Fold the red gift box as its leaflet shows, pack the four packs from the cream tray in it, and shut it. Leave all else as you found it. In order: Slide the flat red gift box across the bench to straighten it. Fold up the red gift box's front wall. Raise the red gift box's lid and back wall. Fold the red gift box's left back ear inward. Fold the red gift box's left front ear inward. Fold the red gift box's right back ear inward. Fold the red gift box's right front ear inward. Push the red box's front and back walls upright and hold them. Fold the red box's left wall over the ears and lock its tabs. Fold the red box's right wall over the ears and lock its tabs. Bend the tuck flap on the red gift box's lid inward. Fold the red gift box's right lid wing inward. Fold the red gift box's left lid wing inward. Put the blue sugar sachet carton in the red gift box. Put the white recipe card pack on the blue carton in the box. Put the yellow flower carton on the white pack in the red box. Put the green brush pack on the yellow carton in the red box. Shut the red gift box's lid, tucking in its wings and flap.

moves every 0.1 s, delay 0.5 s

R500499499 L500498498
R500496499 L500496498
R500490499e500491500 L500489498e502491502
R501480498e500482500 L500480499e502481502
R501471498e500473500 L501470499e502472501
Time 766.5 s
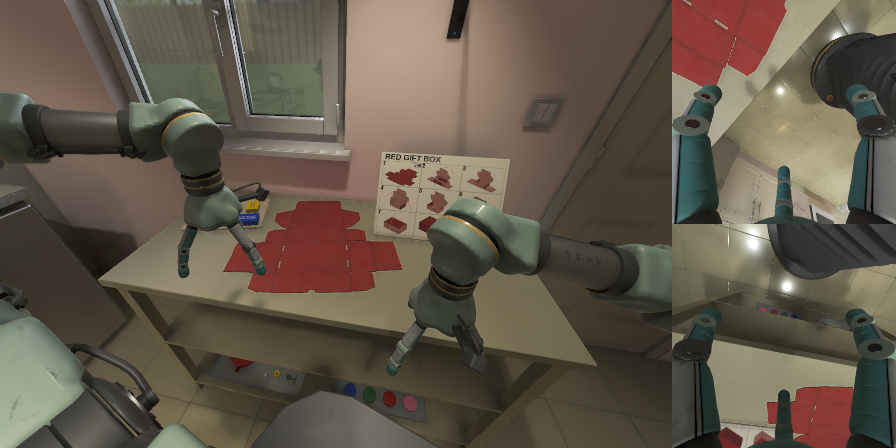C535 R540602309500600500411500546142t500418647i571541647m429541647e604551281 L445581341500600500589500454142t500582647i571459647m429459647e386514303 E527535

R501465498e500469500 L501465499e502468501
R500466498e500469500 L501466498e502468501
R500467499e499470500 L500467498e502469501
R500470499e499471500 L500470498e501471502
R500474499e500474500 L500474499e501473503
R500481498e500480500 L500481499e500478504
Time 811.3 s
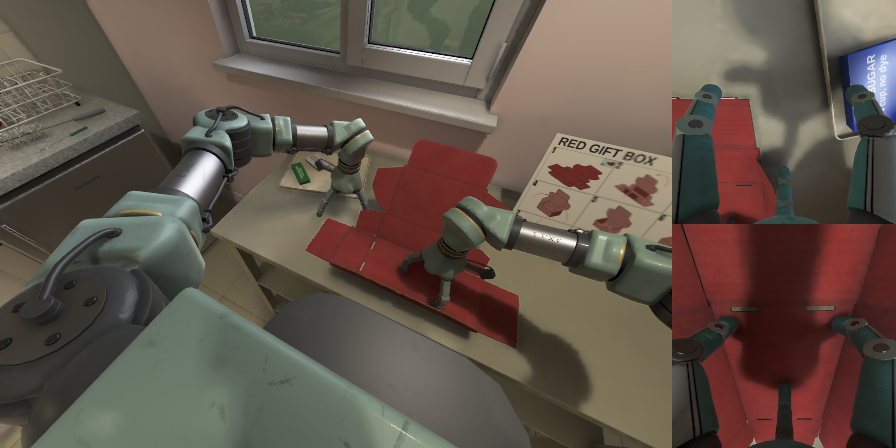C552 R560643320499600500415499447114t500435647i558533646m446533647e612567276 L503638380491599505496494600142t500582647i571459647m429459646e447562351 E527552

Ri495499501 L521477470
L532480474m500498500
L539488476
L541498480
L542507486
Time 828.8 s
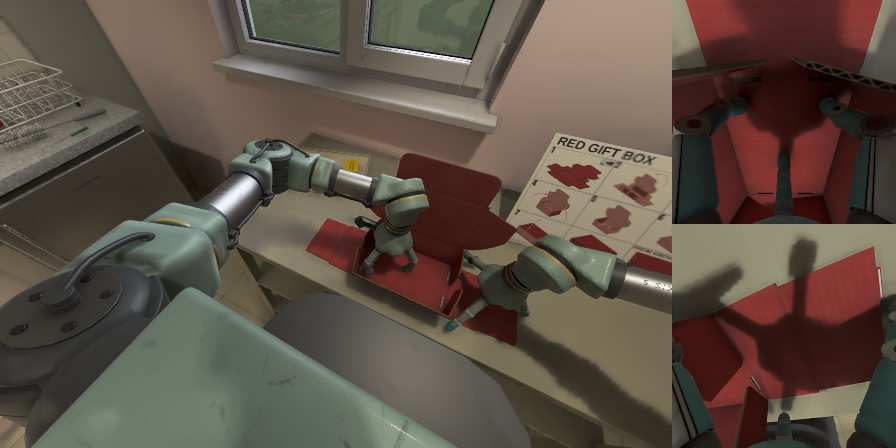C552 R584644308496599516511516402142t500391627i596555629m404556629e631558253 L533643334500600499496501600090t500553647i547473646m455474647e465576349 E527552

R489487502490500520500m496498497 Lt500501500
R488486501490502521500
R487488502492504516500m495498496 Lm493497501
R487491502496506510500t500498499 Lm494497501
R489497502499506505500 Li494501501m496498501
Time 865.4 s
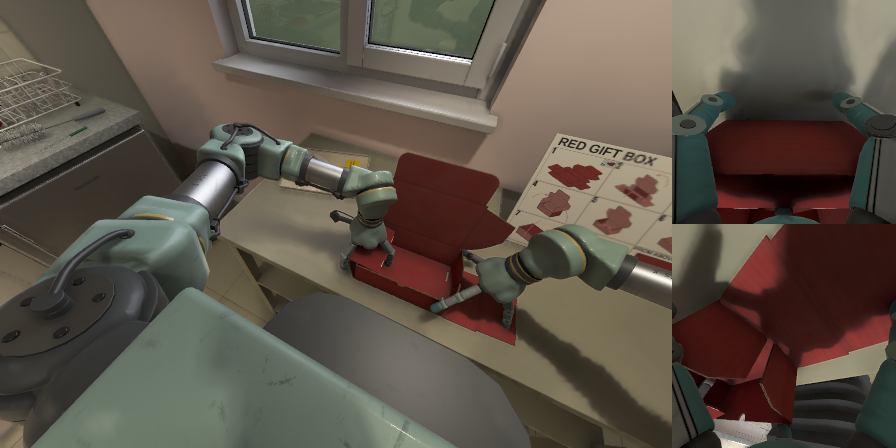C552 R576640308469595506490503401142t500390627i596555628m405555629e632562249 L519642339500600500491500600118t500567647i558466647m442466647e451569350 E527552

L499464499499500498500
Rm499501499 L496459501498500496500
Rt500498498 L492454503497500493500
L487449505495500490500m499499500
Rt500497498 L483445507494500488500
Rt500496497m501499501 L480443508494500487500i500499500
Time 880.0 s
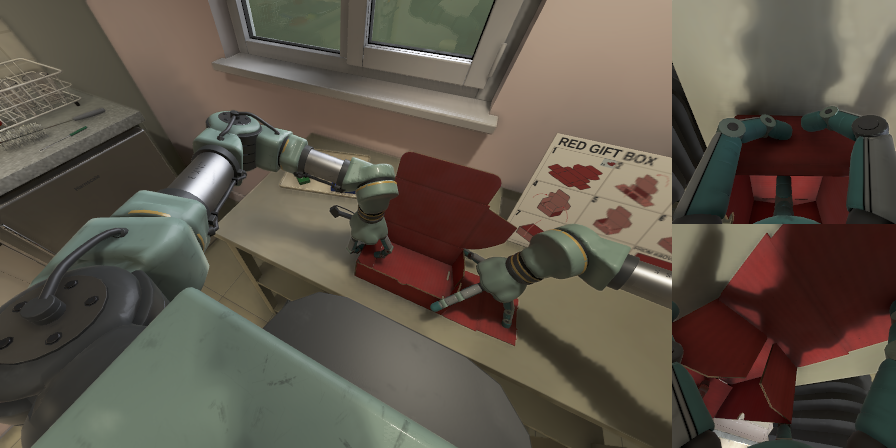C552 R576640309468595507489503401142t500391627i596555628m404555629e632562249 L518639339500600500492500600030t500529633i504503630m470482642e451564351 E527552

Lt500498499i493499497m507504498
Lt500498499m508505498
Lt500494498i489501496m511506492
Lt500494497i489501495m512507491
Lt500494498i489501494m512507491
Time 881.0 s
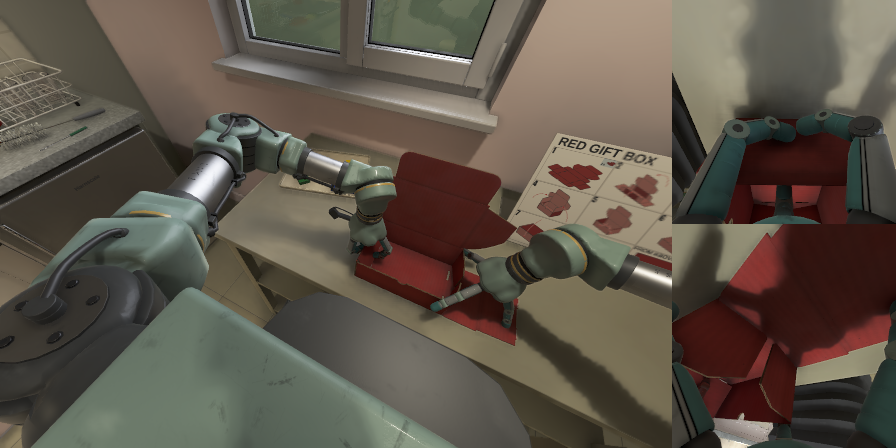C552 R576640309468595507489504401142t500391627i596555628m404555629e632562249 L518640339500600500492500600025t500521629i500506629m471484638e451564351 E527552

Lt500504502
L500502500t500499500i494497498m506504497
L500505499t500492496i487501491m515509492
L500507499t500490494i484503487m519511489
R498505497 L501508499t500491495m519511487
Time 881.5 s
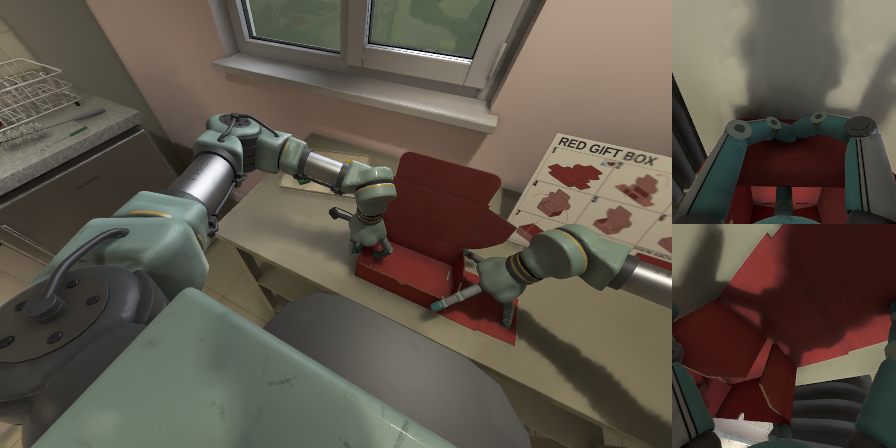C552 R576640309468595507489504401142t500391627i596555628m404555629e632562249 L518640339500600500492500600023t500520630i500506630m473484635e451564351 E527552

Ri492494507 L501508499t500495499i490500494m513507492
L501507499t500500501i495496499m505503496
Lt500504503i499494503m500501500
Ri493495506 Li499494502m500501500
Ri493495506 L500502498t500502501
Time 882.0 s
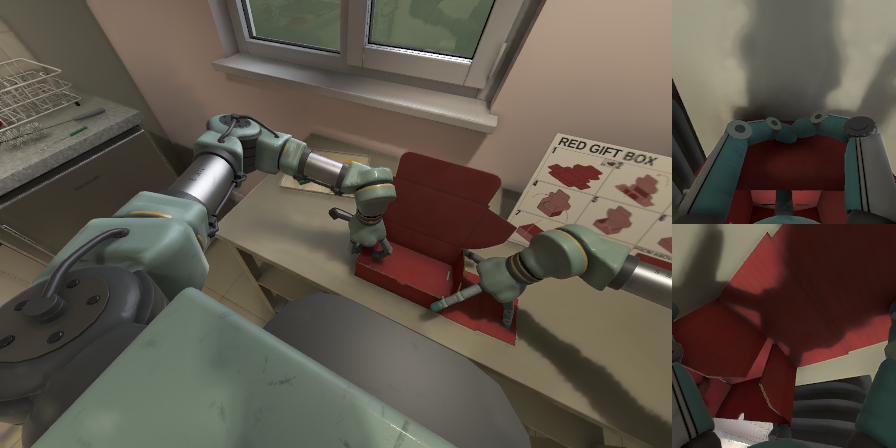C552 R576640309468595507489504401142t500391627i596555628m404555629e632562249 L518641339500600500492500600020t500518629i499507628m475486633e451565351 E527552

L500500498t500497499i494497498m505503499
L500499498t500491495i488501491m512508494
L500498498t500487492i483504485m518511489
Lt500492495i485502488m515509491
Lt500497498i490499493m509505495
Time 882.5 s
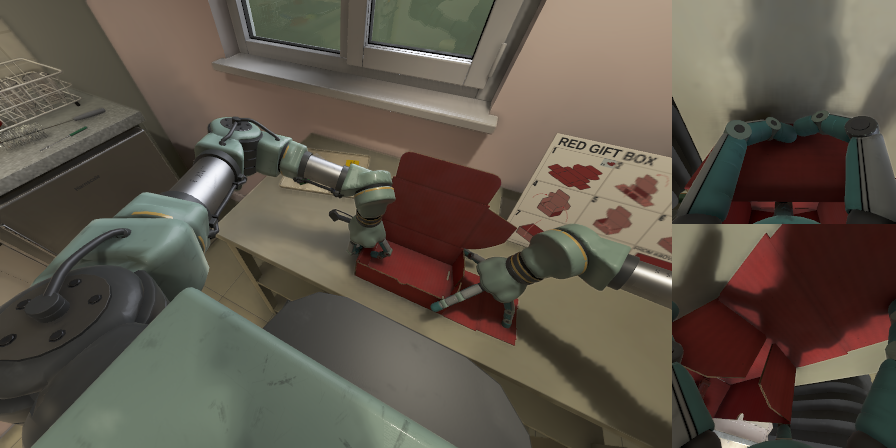C552 R576640308469595507489503401142t500391627i595555629m405555629e632562249 L518643339500600500492500600021t500521631i500506630m476485631e451566351 E527552

Ri494496505 Lt500502501i495496499m503501499
Lt500505502i499494501m499499500
hold
Lt500502501
Ri495496505 Lt500494498i490500494m508506496
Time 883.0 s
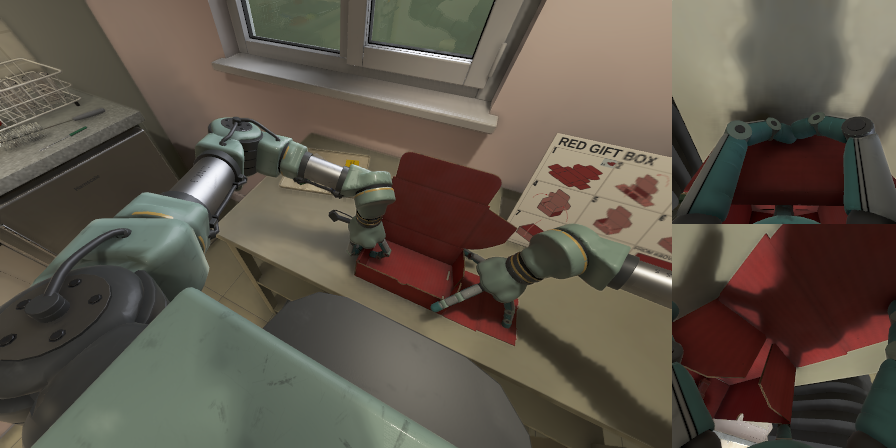C552 R576640308469595506489503401142t500391627i595555629m405555629e632562249 L518643339500600500492500600016t500517629i499506629m478488631e451566351 E527552

Rt500500499 Lt500488494i484504487m515510491
Rt500500499 Lt500488493i482505484m517511489
Rt500499500 Lt500492495i485503486m515509490
Lt500497498i490500493m509505495
Lt500501500i495497497m503501498
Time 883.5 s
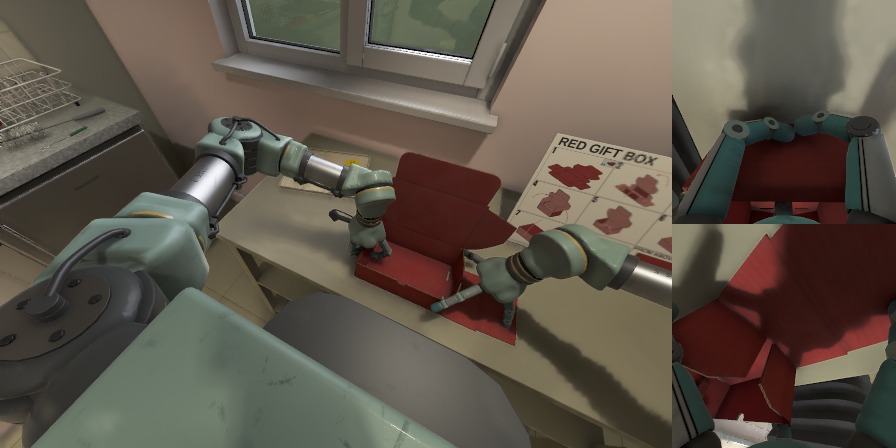C552 R576640308469595506490503401142t500391627i595555629m405555629e632562249 L518642339500600500492500600020t500521631i501504630m476485632e451566351 E527552

Lt500505502i499494501m498499500
Rt500501500 Li499494501
hold
Lt500496498i492499495m507505496
Lt500490494i485503488m514509491
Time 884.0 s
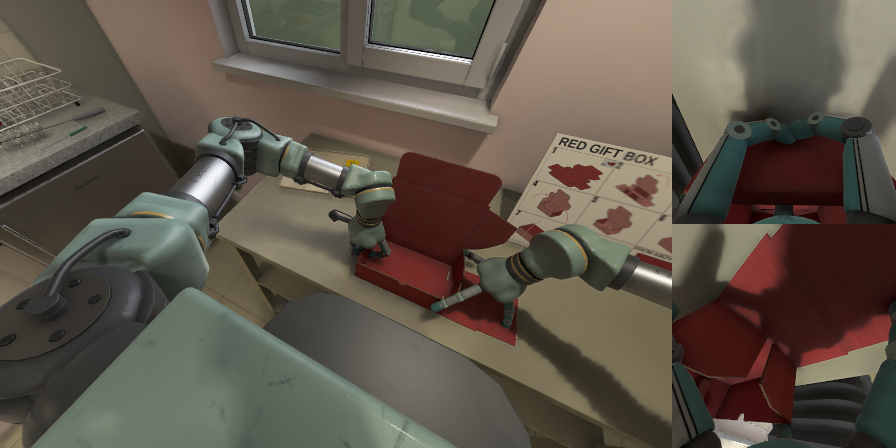C552 R576640308469595507489504401142t500390627i595555629m405555629e632562249 L518643339499600500492500600014t500516630i499505629m479488631e451566351 E527552

Lt500488493i482505484m518511489
Lt500492495i484504486m515508490
Lt500497499i489501493m508504496
Lt500502501i494497498m502500499
Lt500506503i499494502m498498501
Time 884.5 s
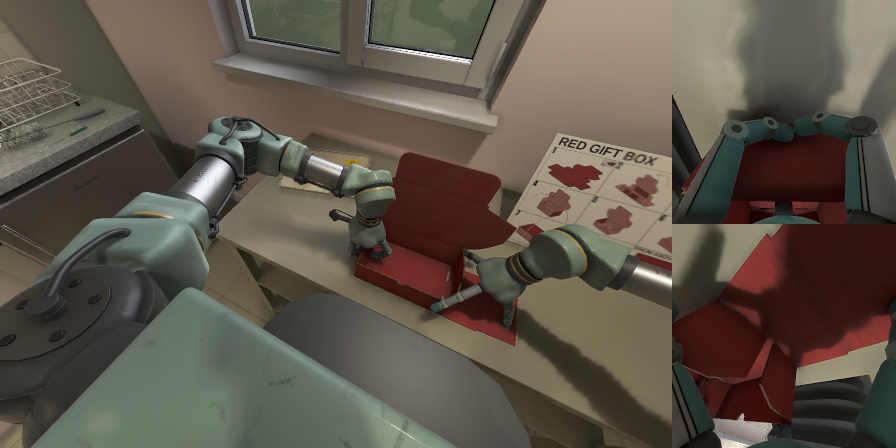C552 R576640308469595507490504401142t500391627i596555628m405555629e632562249 L518642339500600500492500600016t500518630i501504630m478487631e451566351 E527552

Lt500505502
Lt500501500i496496499m502501499
Lt500493496i489501492m510506494
Lt500487492i483505484m517510488
Li482505484m516510489
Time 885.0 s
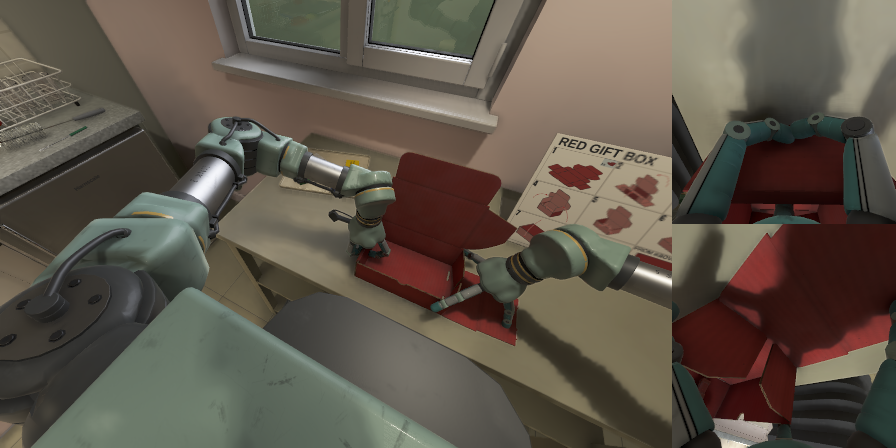C552 R576640308469595507490504401142t500391627i596555628m405555629e632562249 L518643339500600500492500600015t500518630i500504630m479488631e451566351 E527552

Lt500494497i486503489m510506493
Rt500499499 Lt500499500i492499495m504502497
Lt500504502i497496500m499499500
Lt500506503i499494501m497498501
hold
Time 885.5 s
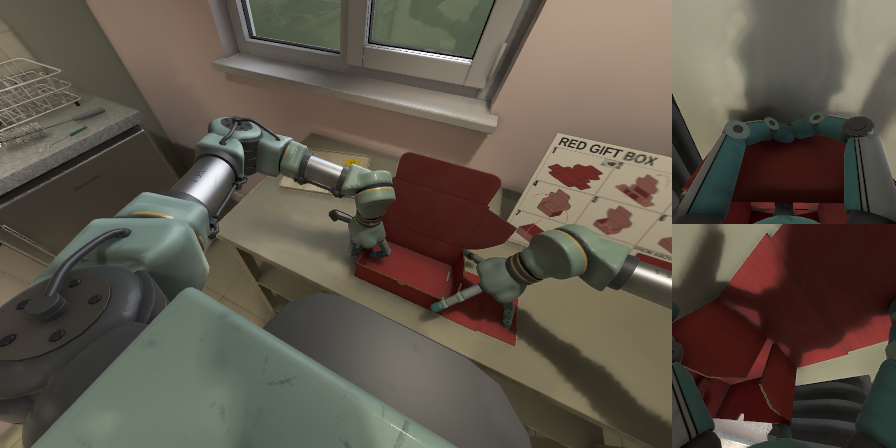C552 R576640308469595507490504401142t500391627i596555628m405555629e632562249 L518643339500600500492500600012t500517629i500504630m481489631e451566351 E527552

Rm500501499 Lt500500501i496497498m501501499
Lt500492496i488502491m510506494
Rt500498499m499501499 Lt500487492i482505484m516510489
L501500499499500497500t500491495i485504487m513508492
Rm498501498 L502503499495500489500t500497498i489501493m508504496
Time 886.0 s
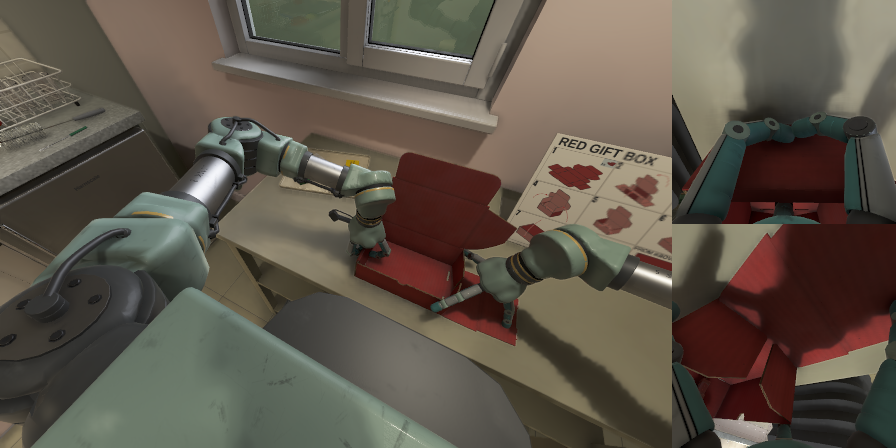C552 R576640308469595507490504401142t500392627i596555628m405555629e632562249 L518642339500600500492500600017t500520631i500504631m478487631e451566351 E527552

Rm499500500 L502505499491501482500t500502501i495498498m502500499
Rm500499500 L501505499489501476500t500505502i499495501m497497501
L500504499488501474500t500504502m497498501
Rt500501500 L499502498487501473500i498494502
L499501498487500472500t500499499i496496500m503501499
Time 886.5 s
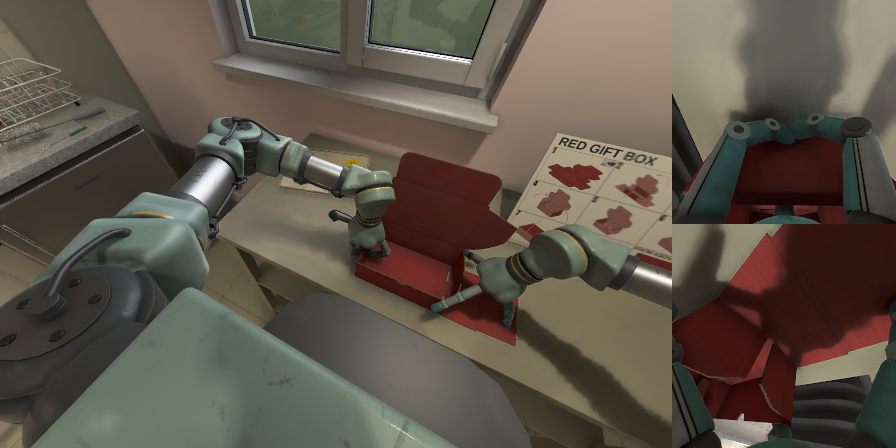C552 R576640308469595507489504401142t500390627i596555628m405556628e632562249 L518643339500600500492500600012t500515629i499505629m481490630e451566351 E527552

L499502498487500472500t500495498i493498498m507504497
L499503499489500475500
Rm498501498 L500506500492500482500
L500508500t500501500i498496502m503501498
Rm497501498 L501511500t500502501i500496504m501500499
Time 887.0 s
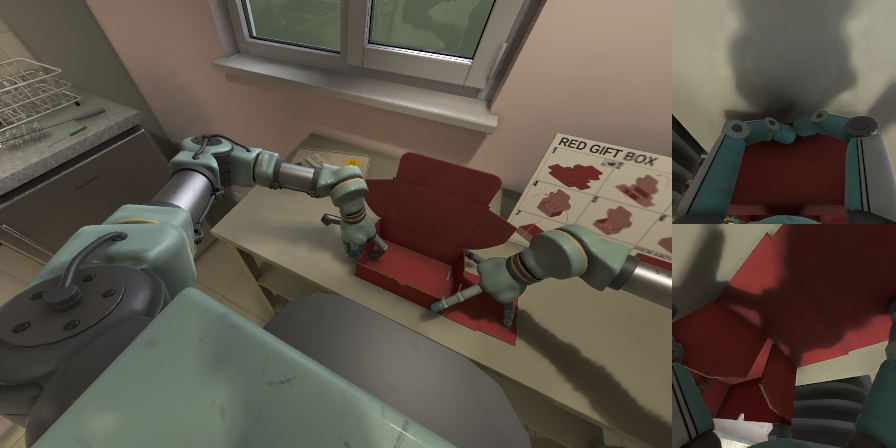C552 R576640308469595507489504401142t500391627i596555628m406555629e632562249 L519644339530594485495517598019t500521631i500505628m477487632e430576345 E527552

L501514500i500496504
Rm499501499 L500516499t500499500i498497503m506503498
Rm501500501 L500518498t500497499i497498502m508505497
Rt500499500 L500519498t500499500i498498502m507505498
Rm501499501 L500520497
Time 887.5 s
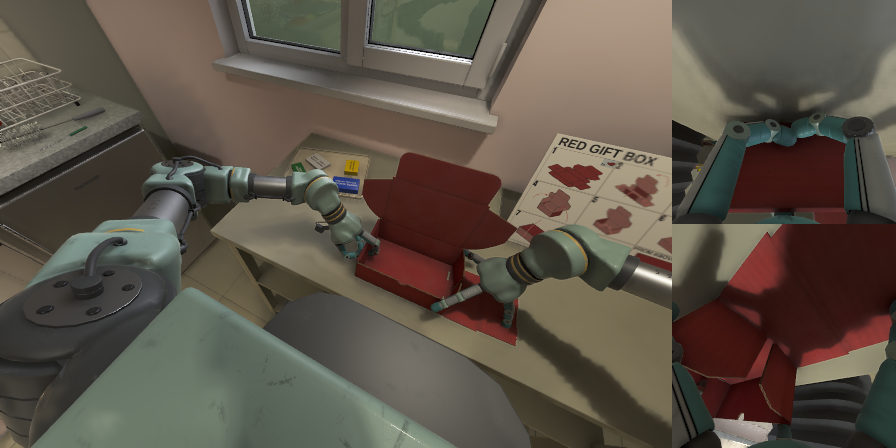C552 R577640309468595507490504401142t500392627i596555628m405555629e632562249 L519645339552581475501529596018t500518630i498505627m475486633e421582340 E527552

L500520497i498498502
Rm501499501 L500518497t500500501
L500515496
Rm501500500 L500511496
L500505496497500502500
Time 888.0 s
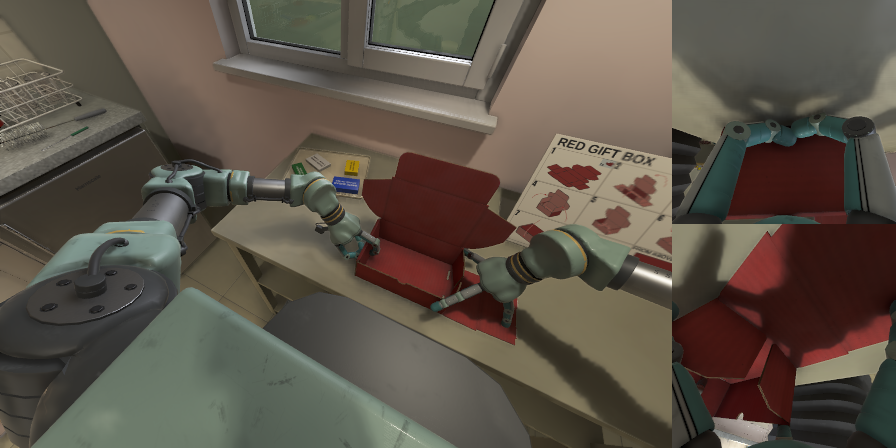C552 R577640309468595507490504401142t500390627i596555628m403556628e632562250 L519646341554581477501527596020t500517630i498504627m472483632e421583341 E527552

Rt500501501 L500502496498500503500
hold
Rt500502501i493496506 L500502497
Rm498501498 Lt500501500i499497503m505503499
Lm504503499
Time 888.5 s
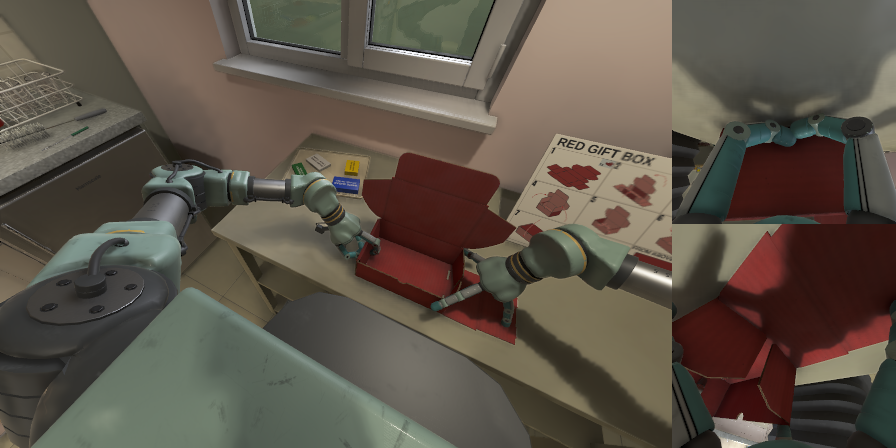C552 R577640309468595507490504401142t500390627i596555628m405555629e632562250 L519646341554581477501527596020t500517630i498504627m472483632e421583341 E527552

Rt500501500m497501498
Rm497501498 Lt500499500i499496502
Rm498501498 Lt500498499i498497501m506504498
Rm500499500
Rt500499500m501499501
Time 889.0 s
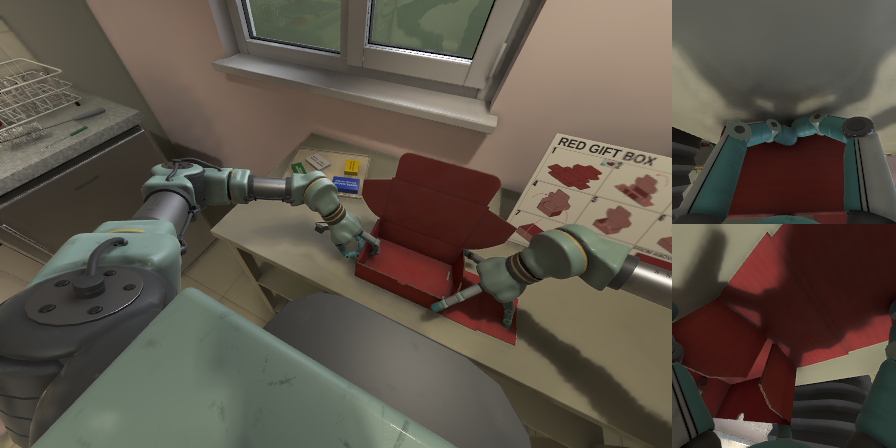C552 R577640309469595507490504401142t500391627i596555628m406555630e632562249 L519646340552582477500527596021t500519632i498506628m474485632e421582340 E527552

Lt500499500i500496502m504502499
Lt500499500
Lt500499500
Lt500500499
hold
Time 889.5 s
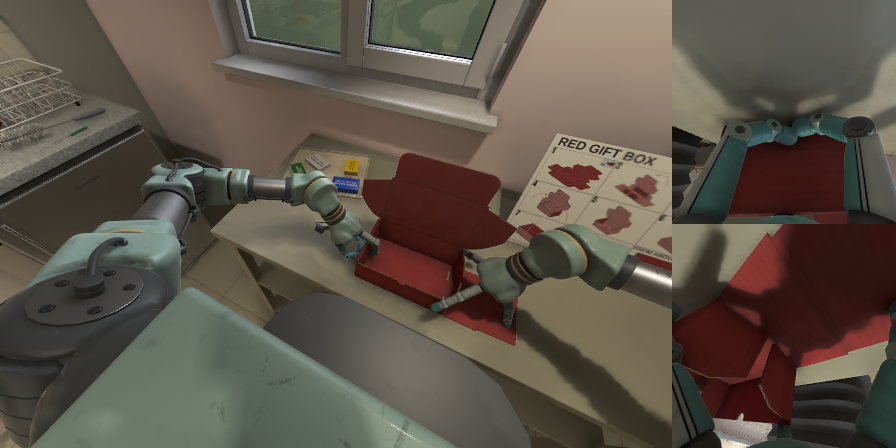C552 R576640309469595507490504401142t500391627i595555628m404555628e632562249 L519646340552582477500527596020t500519632i498506628m475485632e421582340 E527552

Ri494495506
Lt500499500i498497502m504503499
Lt500498499i498497501m505504498
hold
Lt500499500i500496502m503503499
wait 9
Rm501501500
hold
hold
Rm499500499
hold
Rm498500499
Ri493496506
hold
hold
hold
Rm501499501
hold
hold
hold
hold
hold
hold
hold
hold
L500500497i500497503
Ri494495506m501500500 L500497497499500501500t500501500i504495504m505503500
L501494497501501506500i513490504m507504500
L502492497505501513500t500501501i515488503m508505500e520483514
L502492497508500519500i516487503
Rm498501498 L502492498511500524500i513489502m506503499
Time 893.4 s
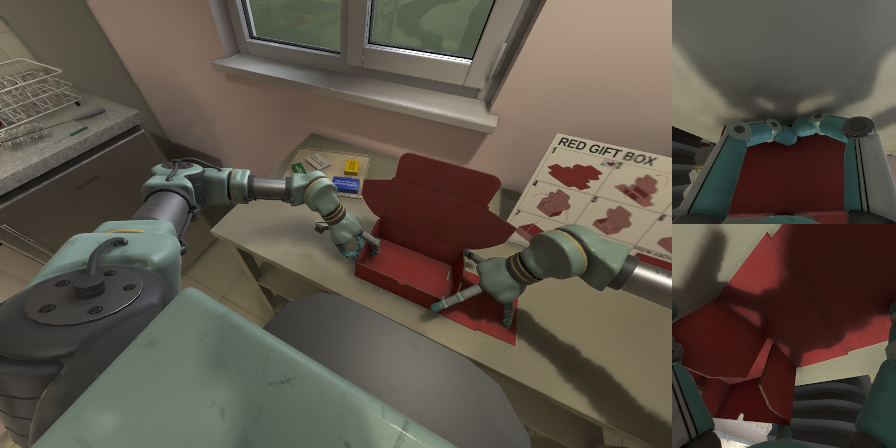C552 R576640309469595507490504401142t500391627i595555628m404555629e632562249 L519646340552582477500527596020t500519632i498506628m474485632e421582340 E527552

Rm497501498 L501493499512500526500i506494501m505502499
Rm496501497 L502494499513500526500i502498500m505502499
L502496499513500525500i499501500
L502497499512500523500m504502498
Rm501500500 Lm503501498
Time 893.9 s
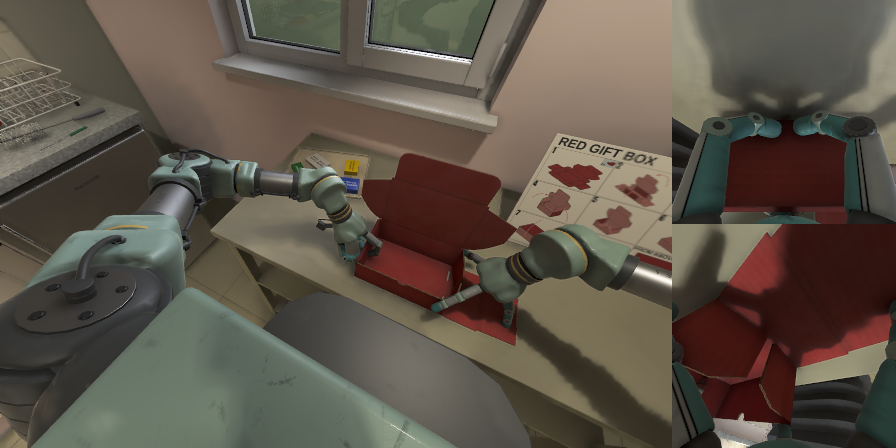C552 R576640308469595507490504401142t500391627i596555628m407554630e632562249 L519644339538591481497522598024t500520633i516491632m480489633e428577344 E527552

Rt500500499 L500498500505499510500
hold
Rm498501498 Lm501500499
Rt500498499i494496506 Lm500501499
Rm497501498 Lm500501499
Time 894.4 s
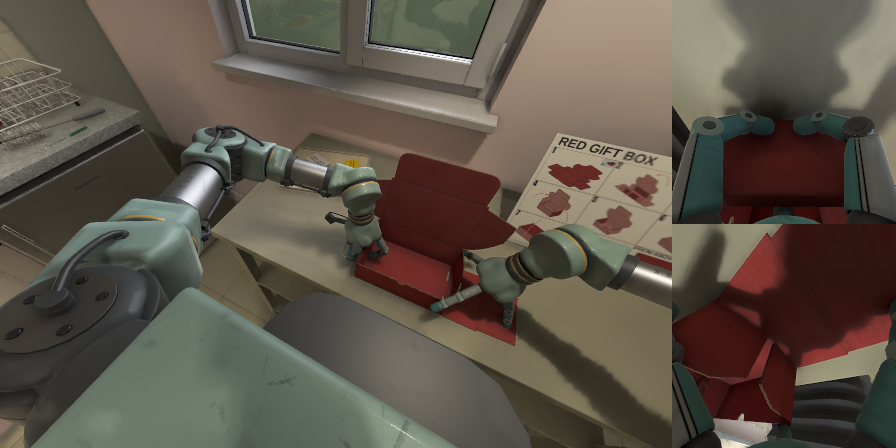C552 R576640308469595507490504401142t500391627i596555628m405555629e632562249 L519643339508600496493505600023t500520633i517490633m484491633e446568350 E527552

Rm497501498
Rm498501498
Rm500499500 L499499499
Rm501499501 L499499500m500501500
hold
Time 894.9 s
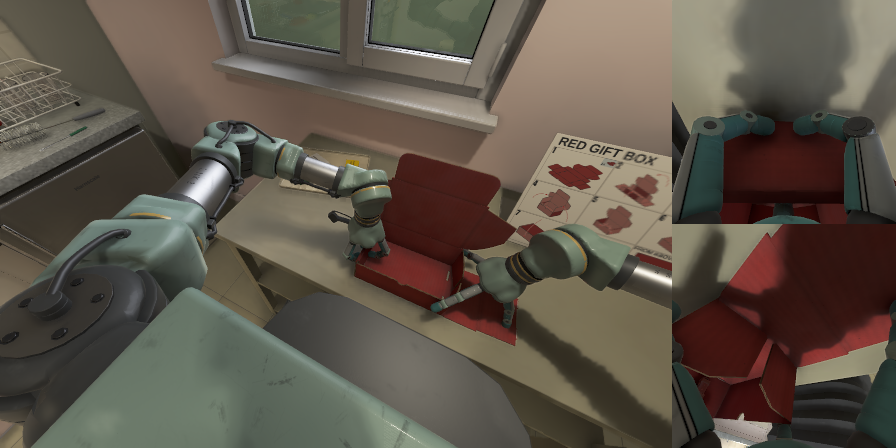C552 R576640308468595507490504401142t500391627i596555628m405555629e632562249 L519643339504600498492502600024t500520633i517490633m484490632e449567350 E527552

Ri493495507
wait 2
Rm500501500 L499500499501500502500t500495500i496503500
L500500499502500504500m500501500
L500500499502500505500t500495500i496502500
Lt500496500i495502500
Ri493494507m501499501 L499499500501500502500t500496500i495502500
L499498500t500496500i495503500
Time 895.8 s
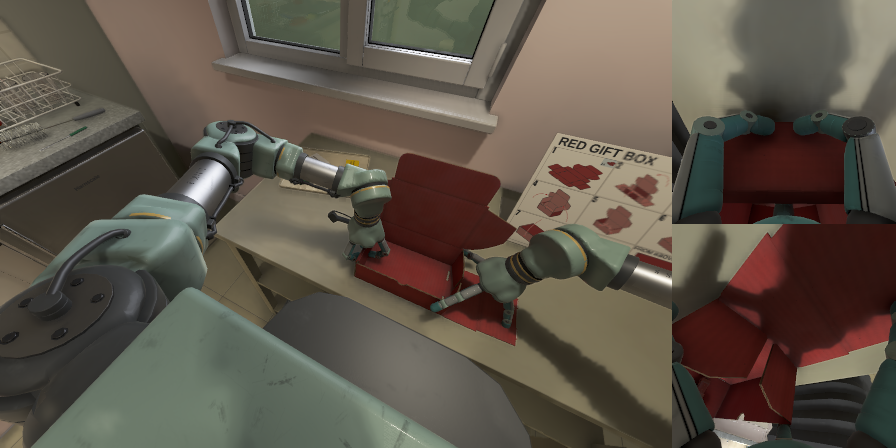C552 R576640308468595507490504401142t500391627i596556628m404555628e632562249 L518643339504600498492502600023t500519633i517491633m483490633e449567350 E527552

Rm502499501 Lt500495500i495503500
L500497500t500495500i495503500m501500500
Lt500500499i494503499
Rm499500499 Lt500496496i493504494m508505495
Ri492495507 Lt500490492i487507487m515509489
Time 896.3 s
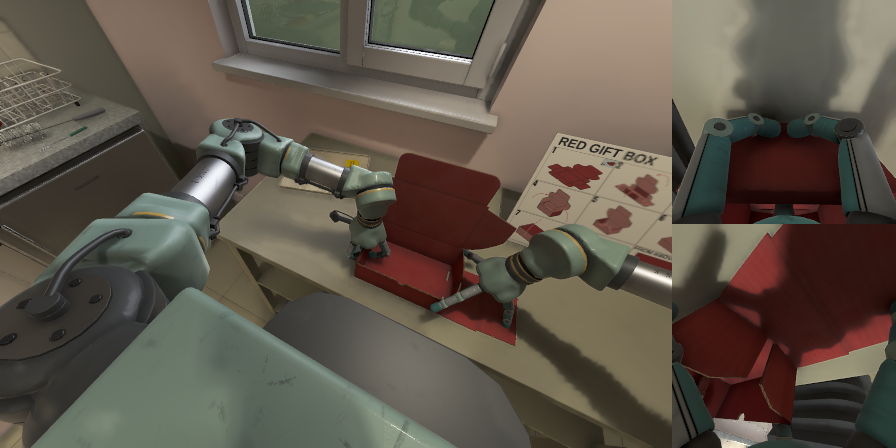C552 R576640308468595507490504401142t500391627i596555628m404556628e632562249 L518643339500600500492500600013t500512633i510494633m482490633e451566351 E527552

Rt500501500m498501498 Lt500488491i485507485m517510487
Rm497501498 Lt500489491i485508485m515509488
Lt500488491i484508484m516510487
Rt500499500m498501498 L501499499499500498500t500489492i485508486m515509489
L500502499496500492500t500491494i488506489m512508491
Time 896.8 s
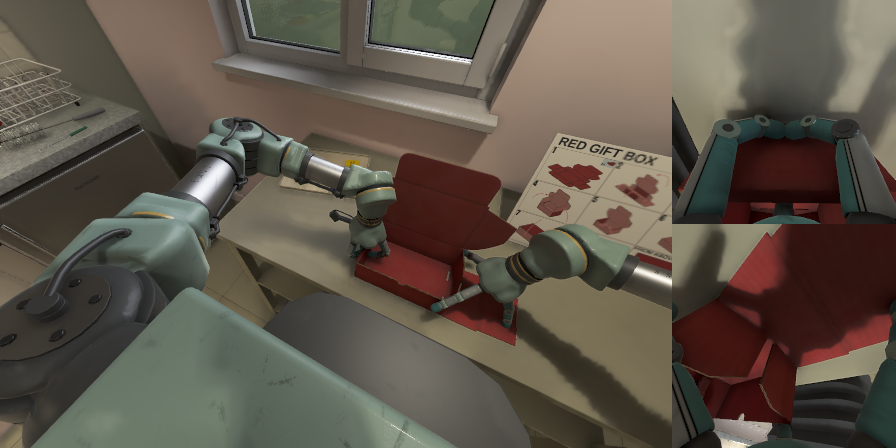C552 R576640308469595507490503401142t500391627i596555628m407554630e632562249 L518643339500600500492500600005t500508631i506498632m485491632e451566351 E527552

Rm501500500 L499505499492500484500t500493495i489505491m510507493
L499505499490501478500t500494496i491504492m509506494
Rm499500499 L498503499488501474500t500495497i492504494m508506495
L498502499488500473500i493503495m508505495
Rm497501498 L498502499487500472500t500496498m508505495
L498502500487500472500
